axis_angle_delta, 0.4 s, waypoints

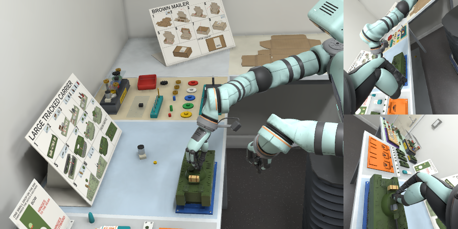R 565 233 124, 0 -1 -100, 70 71 0, 0, tips 13 32 104, 14 47 105, 5 37 58. L 392 348 202, 0 0 -100, -52 85 0, 0, tips 17 -37 68, 15 -38 104, 5 -37 63. Base. Camera 422 1237 919, 17 -84 -52, -98 -15 -9

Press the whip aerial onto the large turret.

right position: 0.0 -0.1 -0.4; rotation: 0.64 -0.43 -0.63 3.4; gripper: 0.0; thumb: 0.0 0.3 -0.1; index: 0.0 -0.3 -0.1; middle: 0.0 0.0 0.0
left position: 0.0 0.0 0.0; thumb: 0.0 0.0 0.0; index: 0.0 -0.1 0.1; middle: 0.0 0.0 0.0
base: 0.0 0.0 0.0
